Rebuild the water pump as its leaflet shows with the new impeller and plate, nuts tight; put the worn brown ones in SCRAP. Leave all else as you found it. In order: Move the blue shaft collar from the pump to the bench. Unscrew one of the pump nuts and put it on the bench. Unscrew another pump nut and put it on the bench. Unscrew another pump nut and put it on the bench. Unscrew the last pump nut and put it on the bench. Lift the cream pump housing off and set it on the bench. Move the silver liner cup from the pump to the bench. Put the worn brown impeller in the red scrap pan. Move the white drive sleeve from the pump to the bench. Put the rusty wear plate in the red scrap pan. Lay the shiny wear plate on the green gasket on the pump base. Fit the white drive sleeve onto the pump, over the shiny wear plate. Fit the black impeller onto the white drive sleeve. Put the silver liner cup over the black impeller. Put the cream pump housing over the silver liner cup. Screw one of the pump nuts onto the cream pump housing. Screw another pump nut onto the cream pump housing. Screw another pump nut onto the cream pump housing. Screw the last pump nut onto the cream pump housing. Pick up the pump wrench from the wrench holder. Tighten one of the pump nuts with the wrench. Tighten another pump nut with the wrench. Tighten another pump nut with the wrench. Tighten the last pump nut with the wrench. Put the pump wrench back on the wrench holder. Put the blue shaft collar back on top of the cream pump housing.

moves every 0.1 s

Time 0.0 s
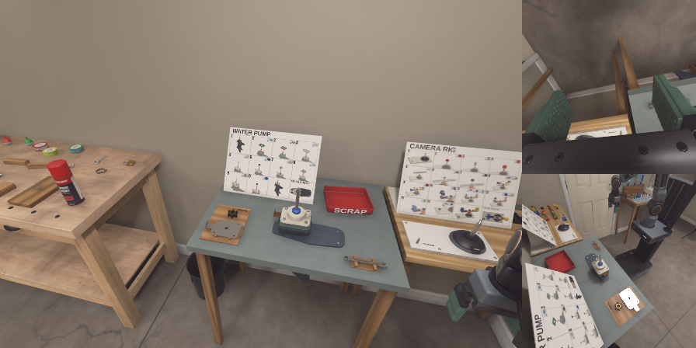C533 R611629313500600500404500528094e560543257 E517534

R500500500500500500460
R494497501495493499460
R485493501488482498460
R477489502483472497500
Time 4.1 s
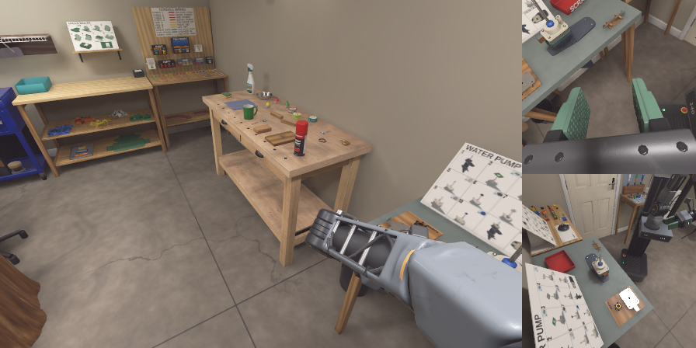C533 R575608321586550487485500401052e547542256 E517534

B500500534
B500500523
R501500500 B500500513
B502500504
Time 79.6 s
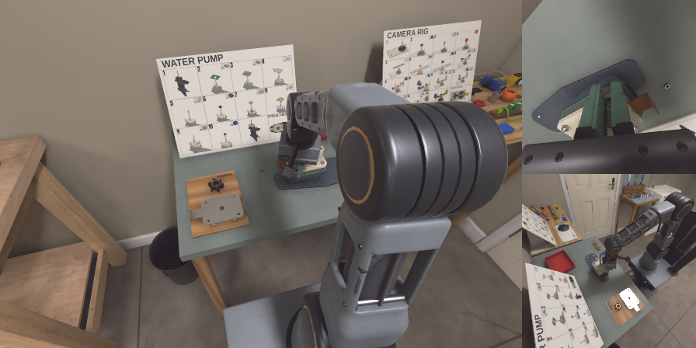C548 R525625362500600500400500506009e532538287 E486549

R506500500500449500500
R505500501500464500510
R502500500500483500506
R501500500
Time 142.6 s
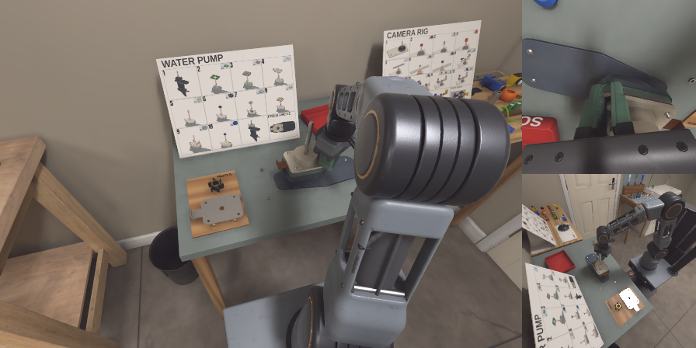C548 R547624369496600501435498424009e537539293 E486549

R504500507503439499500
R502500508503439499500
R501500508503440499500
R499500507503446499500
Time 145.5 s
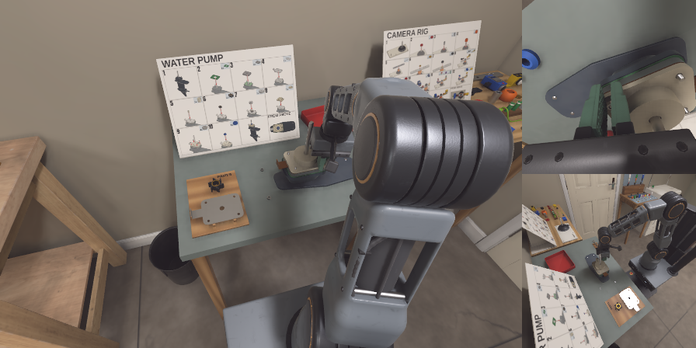C548 R544624367497600502400497503009e536539291 E486549

R501500501500496500500
R503500501500476500500
R506501502501453499500
R507501504502441499500
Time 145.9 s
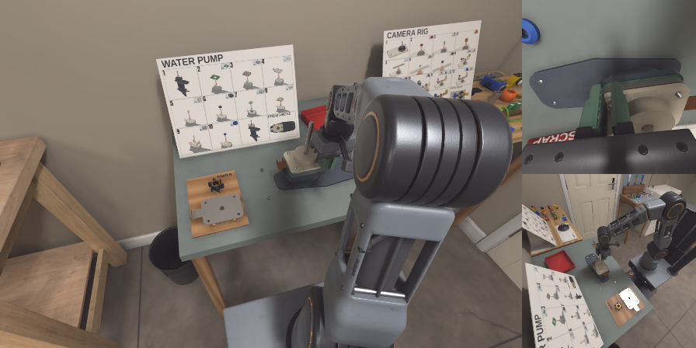C548 R545624368497600501408497460009e537539292 E486549

R506501505503438499500
R505501506503438499500
R504501507503438499500
R502500508502438499500
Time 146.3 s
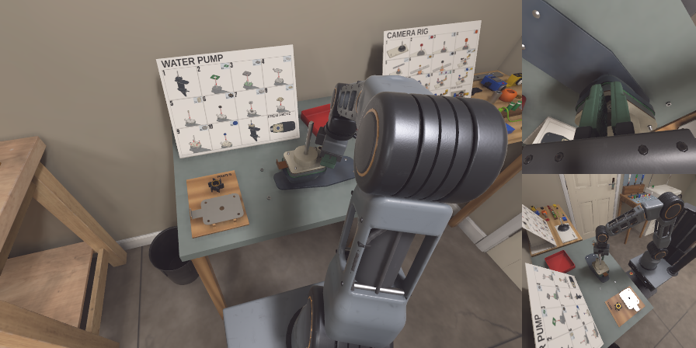C548 R547624370496600501474500404009e537539293 E486549

R501500508502439499500
R499500507503446499500
R498500506503455499510
R499501503502473500506
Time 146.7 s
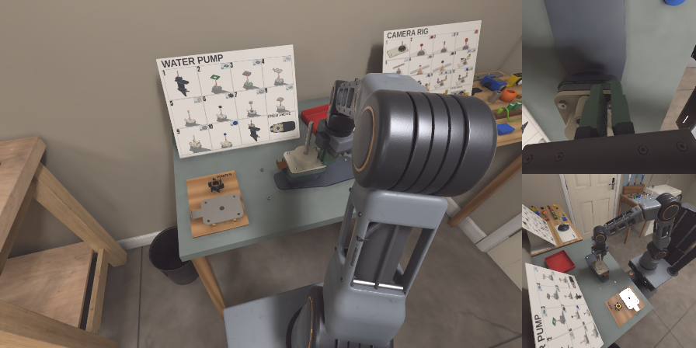C548 R547624373497600501544502410010e538540296 E486549

hold
R500500501
R499500502500505500500
R500500498499525500500
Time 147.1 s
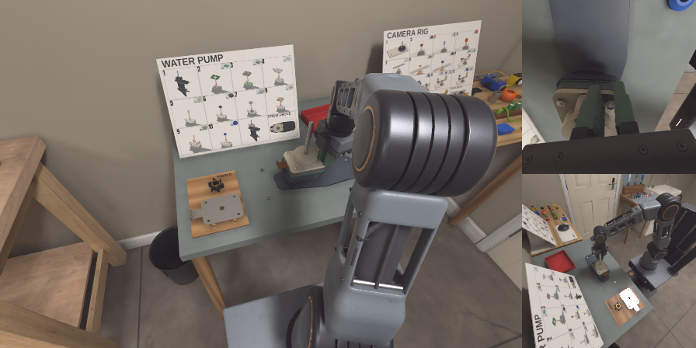C548 R547624373496600501542503409014e538540296 E486549

R501500495498548500500
R501500494498560501500
R500500493498562501500
R499500494498562501500
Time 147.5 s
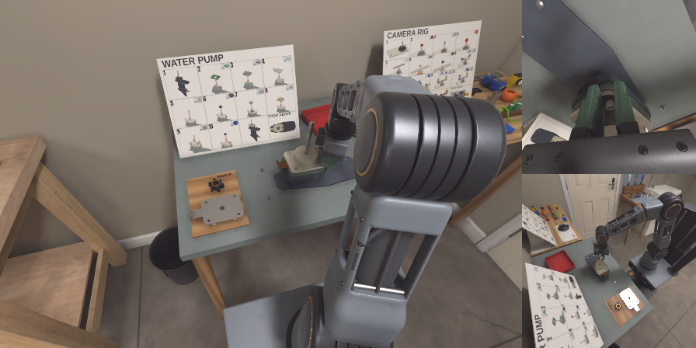C548 R547624370497600502461500408015e538539294 E486549

R497500494498562501500
R495500494498562501500
R494499496497561501500
R494500498497554501500
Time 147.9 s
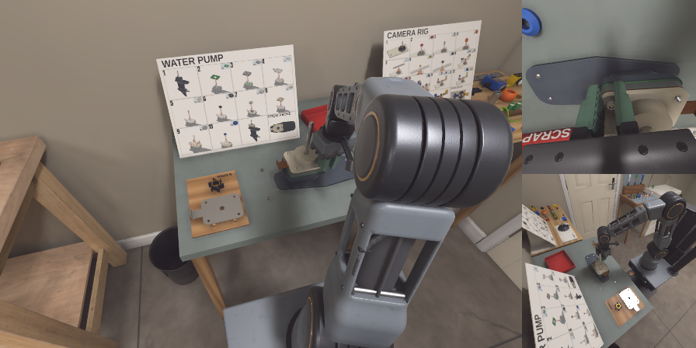C548 R545624368497600501404497471015e537539292 E486549

R494500499498544501485
R496500499499527500500
hold
hold
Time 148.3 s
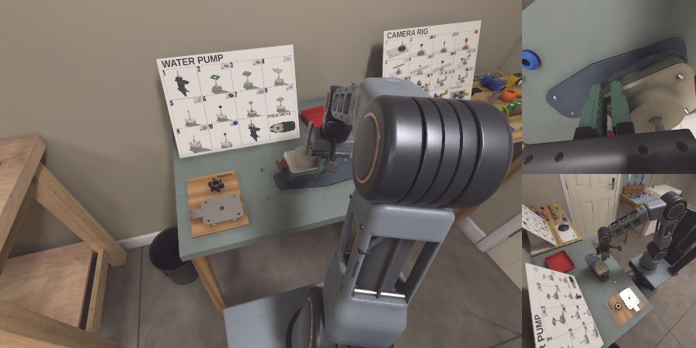C548 R544624367497600501400497503009e536539291 E486549

R501500501500496500500
R503500501501476500500
R506500502502453500500
R507500504502440499500
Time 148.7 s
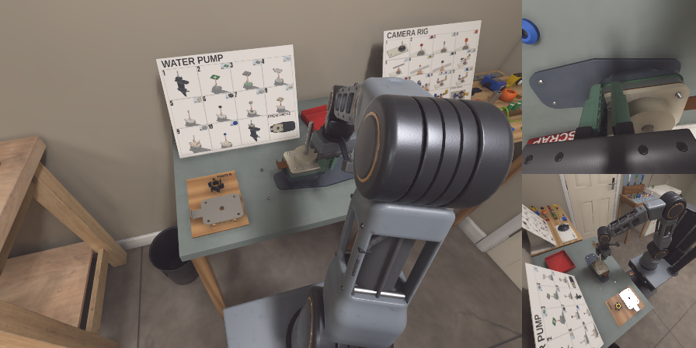C548 R545624368496600501409497460009e537539291 E486549

R506500505502438499500
R505500507503439499500
R504500507503439499500
R502500508503439499500
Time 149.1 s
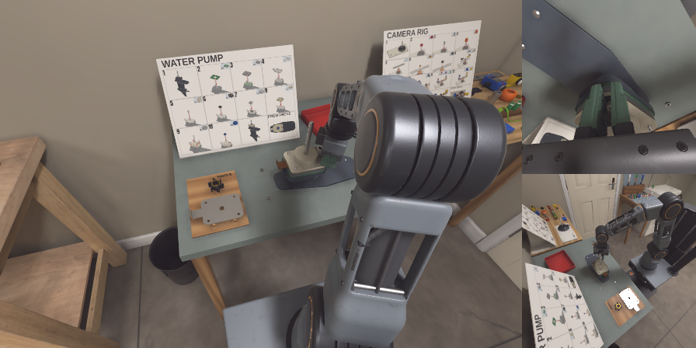C548 R548624370496600501474500403009e537539294 E486549

R500500508503440499500
R499500507503446499500
R498500506502455499510
R498500503501473500506
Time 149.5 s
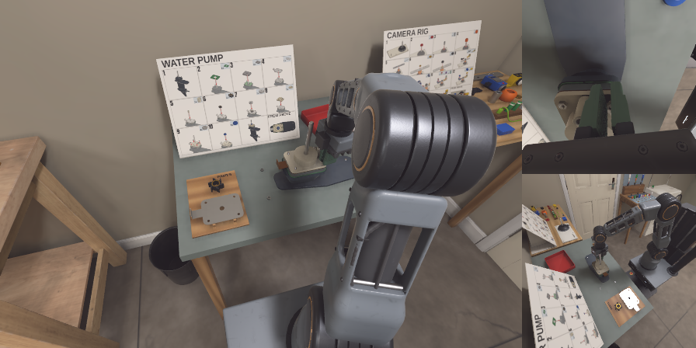C548 R547624373497600501544502410009e538540296 E486549

R499500501501490500500
hold
R499500501501505500500
R500500498499526500500
